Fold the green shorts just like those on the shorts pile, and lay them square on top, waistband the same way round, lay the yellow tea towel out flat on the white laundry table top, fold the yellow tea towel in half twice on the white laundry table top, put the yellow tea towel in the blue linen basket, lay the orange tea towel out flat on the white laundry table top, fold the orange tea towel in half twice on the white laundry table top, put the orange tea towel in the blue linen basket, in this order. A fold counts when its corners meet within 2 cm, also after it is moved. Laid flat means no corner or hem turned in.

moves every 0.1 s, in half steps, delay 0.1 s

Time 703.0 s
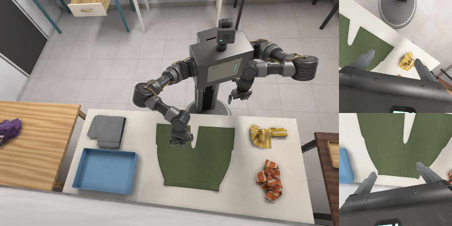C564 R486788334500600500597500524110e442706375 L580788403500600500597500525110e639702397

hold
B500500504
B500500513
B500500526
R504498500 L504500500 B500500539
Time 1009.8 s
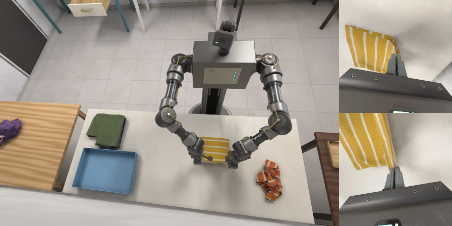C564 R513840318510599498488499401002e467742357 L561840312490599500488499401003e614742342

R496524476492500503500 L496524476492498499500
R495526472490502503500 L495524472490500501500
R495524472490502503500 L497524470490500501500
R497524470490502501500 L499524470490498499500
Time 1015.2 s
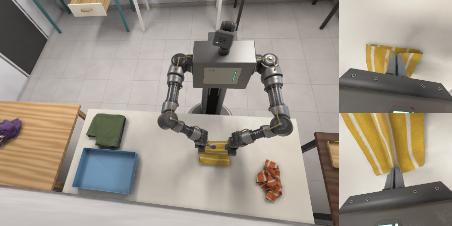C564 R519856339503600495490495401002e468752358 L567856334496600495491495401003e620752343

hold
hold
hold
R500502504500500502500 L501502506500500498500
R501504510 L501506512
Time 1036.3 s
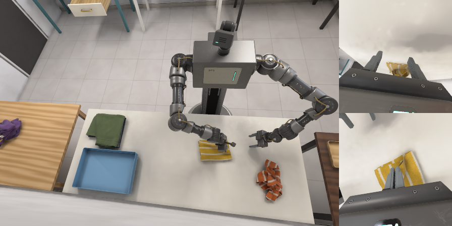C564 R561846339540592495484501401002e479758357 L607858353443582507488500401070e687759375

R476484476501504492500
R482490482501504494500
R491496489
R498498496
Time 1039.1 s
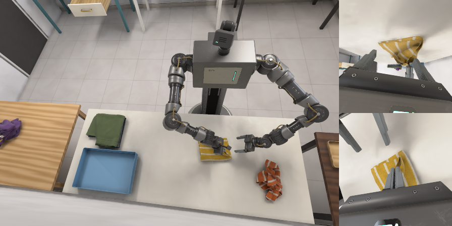C564 R557844334544590495482503402002e473757358 L580849346426567509471481406100e675764366

L489498493502504500494
L478498484506510499500
L463498472512516497500
L454500464516520494500
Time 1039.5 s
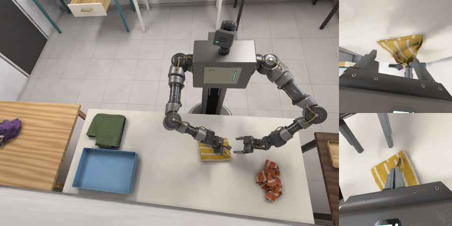C564 R557844335544590495482503402002e473757358 L576849342428567517465485408094e668764361

L450498463515522492494
L450496465515522492500
L459496470514520495494
L472496479510514497500
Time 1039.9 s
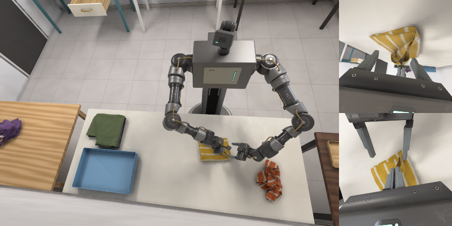C564 R557844334544590495482503402002e473757358 L566848335435567535450497413082e648762350

L485498489504506498494
hold
L502500500500500500494
hold
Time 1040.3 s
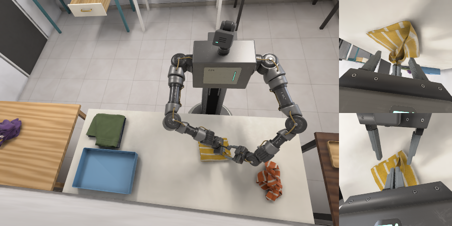C564 R557844335544590495482503402002e473757358 L564848334436567539448499415070e644762348

L500500500500500500494
hold
L500500500500500500494
hold
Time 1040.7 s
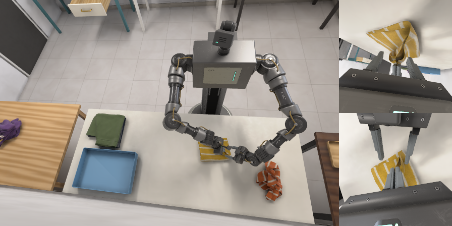C564 R557844335544590495482503402002e473757358 L564848334436567539448500415058e644762348

L500500500500500500494
hold
L500500500500500500494
hold
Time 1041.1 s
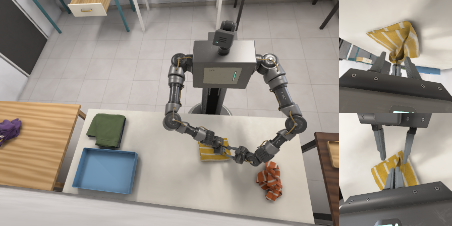C564 R557844335544590495482503402002e473757358 L564848333436567539448500415046e643762348

L500500502500500500494
hold
L500500500500500500494
hold
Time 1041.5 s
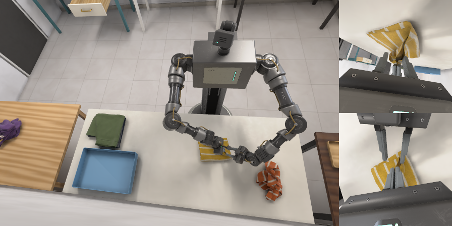C564 R557844335544590495482503402002e473757358 L564848334436567539448500415034e643762348

L500500500500500500494
hold
L500498500500500500496
hold
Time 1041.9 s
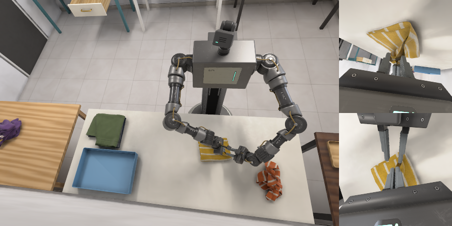C564 R557844335544590495482503402002e473757358 L564848334436567539448500415024e643762348

hold
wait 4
L489512509
L478524516
L472530519
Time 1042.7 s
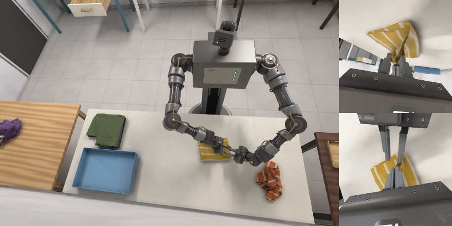C564 R557844335544590495482503402002e473757358 L563850335436567539448500415024e642764348

L473528515
L485518510
L495506507500502498500
hold
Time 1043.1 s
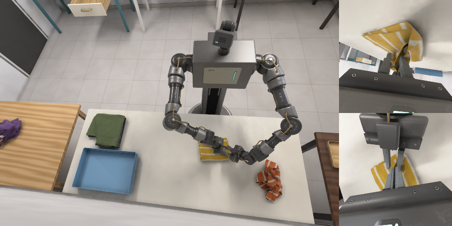C564 R557844334544590495482503402002e473757358 L559854337437567539447500415024e639767349

L500500500500500500500
hold
L500500500
R500500500 L500498500500500500494
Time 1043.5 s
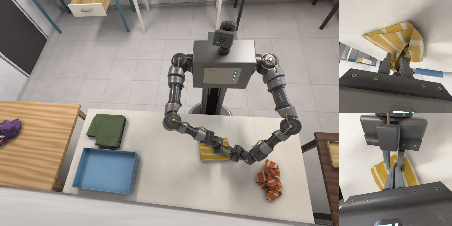C564 R557844335544590495482503402002e473757358 L559854337437567539447500415024e639767349

hold
L500500500500500500494
L500500500500500500494
L500500500500500500494
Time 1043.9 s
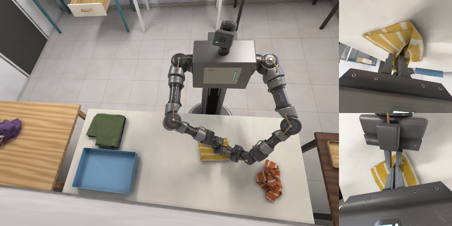C564 R557844334544590495482503402002e473757358 L559854337437567539447500415012e639767349

L500500500500500500496
L500500500500500500497
L500500502500500500497
hold
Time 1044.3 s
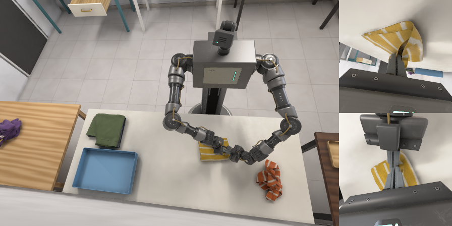C564 R557844335544590495482503402002e473757358 L559854337437567539447500415002e639767349

hold
hold
hold
R496498496500502498500 Le498492496
R491498493 L502500502
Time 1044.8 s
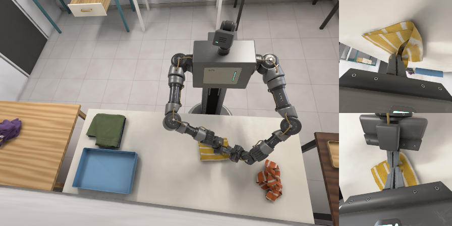C564 R557844334544590494481503402002e473758358 L559854337437567539447500415002e639766348

R485498487502504496500 L502500504
R482496484503506494500 L505502506
R480494482503506494500 L507502507
R480494482501504494500 L505500506
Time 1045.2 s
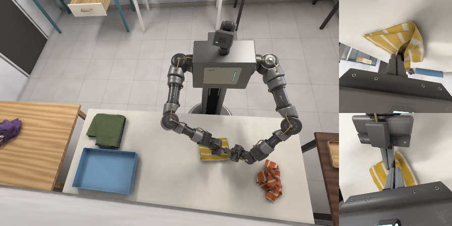C564 R553843331547588494478506403002e468758359 L560855338437567539447500415002e640766348

R485496487501504494500 L504500504
R489498491502504496500 L502500504
R493500495
hold
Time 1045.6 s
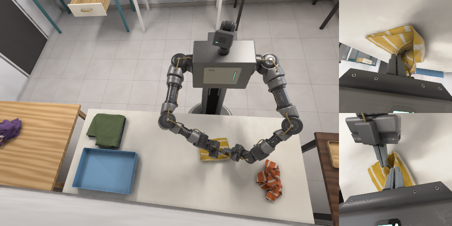C564 R551843329550587494476507403002e465759359 L560855339437567539447500415002e641766349

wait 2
L500500500
hold
L500500500496502500500
R498500498 L502500502490506505500
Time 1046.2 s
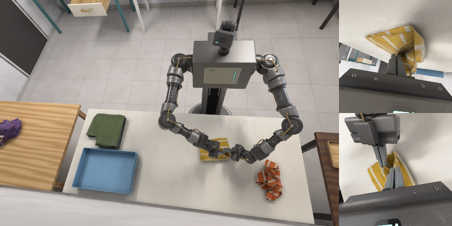C564 R551843329550587494476507403002e465759359 L560855339437567539447500415002e641766349

R498498496500500498500 L504500504485510508500
R495498494500502498500 L506500503477514510500
R496500496502502498500 L506500503471516513500
R494500497502502498500 L506500503471516515500
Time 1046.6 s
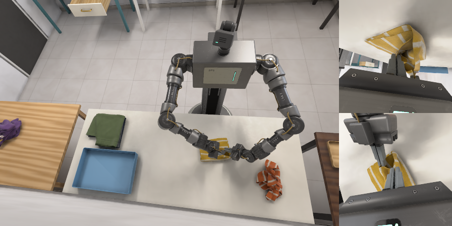C564 R550843328550586494475507403002e464759360 L561855339436568535441485421002e644765349

R495500494 L508502503471518515500
R495500494500502498500 L506502503469518515500
R495500494500502498500 L506502503469518515500
R495498494500502498500 L506502503471516513500
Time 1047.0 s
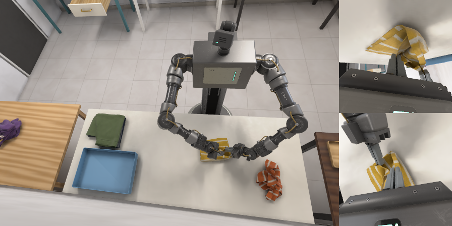C564 R549843327551586494474508404002e463759360 L563855340433568529434463435002e649765351

R497498494502502498500 L506504503469518513500
R498500496502502496500 L506504503469518511500
R498500496 L506506503469518509500
R498500496500502498500 L506506501467516509500
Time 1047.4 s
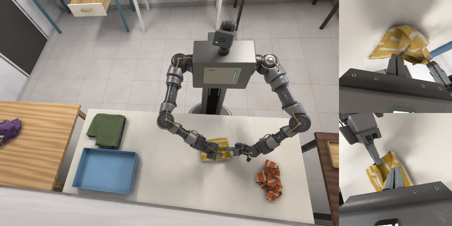C564 R549843326553584494473510404002e462760361 L564856341430568523431444454002e652765352

R498500496500502498500 L506508501467516509500
R498502496502502498500 L506510503469516507500e517510510
R500502496502502498500 L504512504469518507500e513514511
R500502496502502498500 L506514501469518507500
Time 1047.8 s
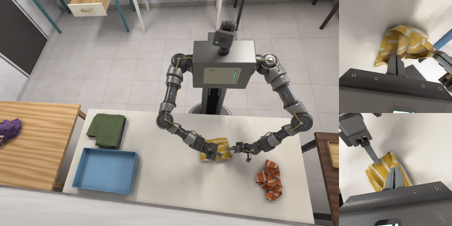C564 R548843325554584493472511405002e462761361 L565858341428568515431432477002e656766354

R498502498500502498500 L506514499471516507500
R498500498500502498500 L504510502476512504500
R500500498 L502506502484506504500
hold
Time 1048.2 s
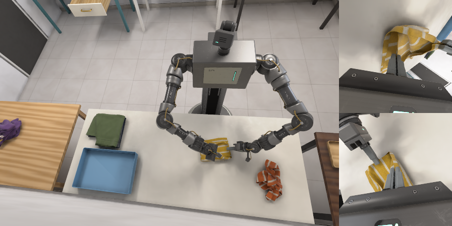C564 R548843324555583493471511405002e461761361 L566860341427567510432427498002e657768355

R500500500
hold
hold
hold
hold
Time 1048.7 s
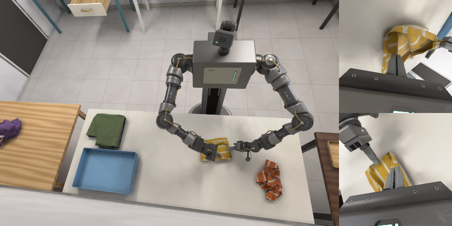C564 R548843324555583493471511405002e461761361 L566861341426567509433426499002e657768356

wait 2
L498498500500502500512
hold
L500500500
hold
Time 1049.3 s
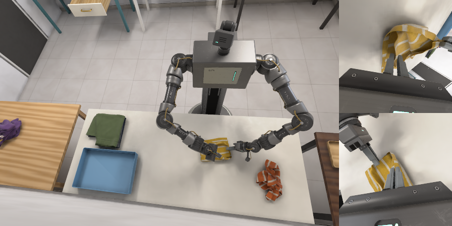C564 R548843324555583493471511405002e461761361 L566861341426567510433426500014e657768355

hold
hold
L512496499502496500503
L526492497504494500510
L540488498510490499500
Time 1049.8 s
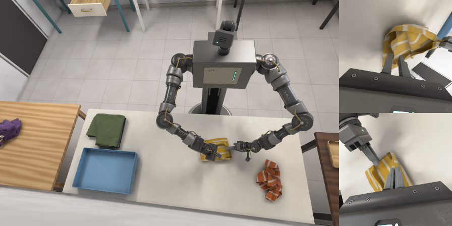C564 R548843324556583493471511405002e461761361 L568860341426567509433426498023e659767356

L544486498516484498500
L530490499522480498500
L514494503526476497503
L507498505528476497500
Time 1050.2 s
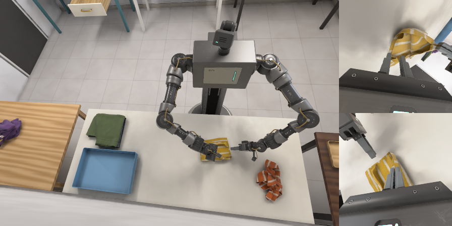C564 R548843324555583493471511405002e461761361 L575858341426567508433428481027e665766359

L505496506528476497500
L505496506526476497500
L505498508526476497500
L505498510528476497500
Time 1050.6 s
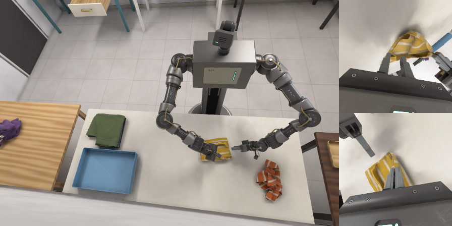C564 R548843324555583493471511405002e461761361 L576857342426567508437436455027e668767361

L503498510528476497503
L503498512526476495500
L503498512526476495504
L503498512528476497500
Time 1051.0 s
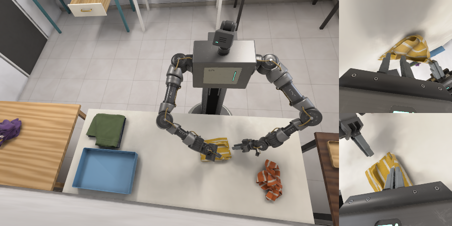C564 R548843324555583493471511405002e461761361 L577857344426567508446449433031e670768363

L503500514528476497500
L502498516526476497500
L504498516526476497500
L504500518528476497500
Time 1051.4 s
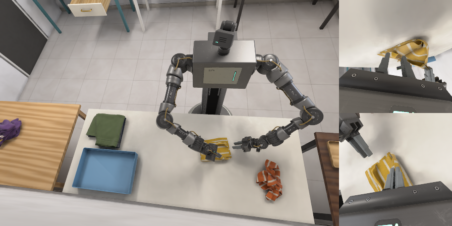C564 R548843324555583493471511405002e461761361 L577857347426567508458465416031e672770365

L502500518528476497504
L502500518526476497500
L502498518526476497500
L502498516522480498500
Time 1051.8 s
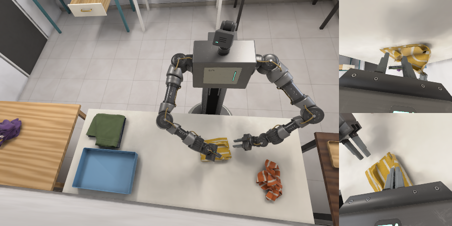C564 R548843324555583493471511405002e461761361 L578857350426567508474483405035e675771368

L501500512516486498500
L501500506508494499500
hold
L500500500500500500500
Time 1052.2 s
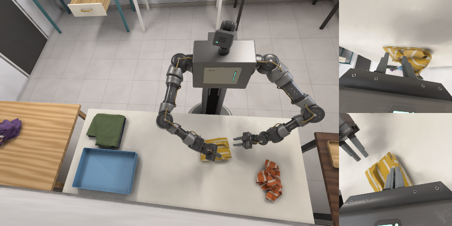C564 R548843324555583493471511405002e461761361 L578857352426567509482493402035e675772369

hold
L498500500500500498500e497494494
L496500498499500492500e491488487
L494500497499500486504e484484479
L489500493498500476500
